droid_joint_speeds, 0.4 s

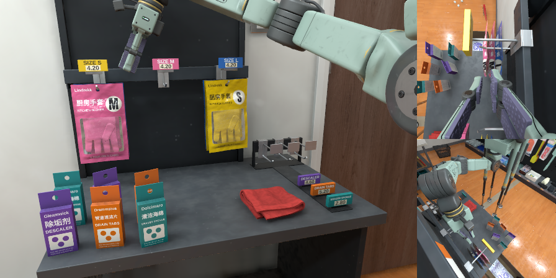R joints 14 106 -72 55 106 -92 148, 849 261 1054, 10 41 -91, 98 -19 3, 14. Torso joints 603. Base. Camera 48 404 1056, 88 -41 -26, -43 -90 -2

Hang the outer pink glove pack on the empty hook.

[-0.05, -0.03, 0.00, -0.02, 0.00, 0.01, 0.03, 0.88, 0.000, 0.000, 0.000, 0.000]
